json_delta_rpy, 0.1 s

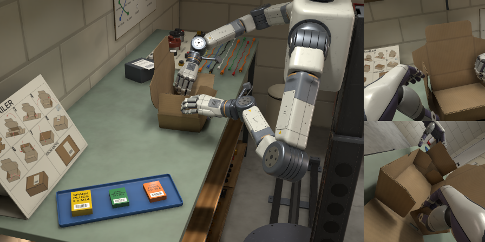R 533 -173 886, 20 20 -96, -9 98 19, 0, tips 17 41 123, 21 54 125, 3 50 125, -12 48 121, -27 49 109. L 424 79 949, 53 -48 -70, -84 -17 -51, 89, tips 15 5 124, 21 -99 125, 4 -99 125, -13 -100 122, -27 -96 106. Base. Camera 100 1541 1704, 22 -85 -47, -97 -26 1

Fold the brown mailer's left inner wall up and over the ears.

{"right": {"position": {"x": -0.2, "y": 0.0, "z": -0.5}, "rotation": {"roll": -0.1, "pitch": -0.5, "yaw": 0.0}, "thumb": {"thumb_x": -1.3, "thumb_y": 0.0, "thumb_z": -0.1}, "index": {"index_x": 0.4, "index_y": -0.9, "index_z": -0.5}}, "left": {"position": {"x": 0.6, "y": -9.6, "z": -0.7}}}
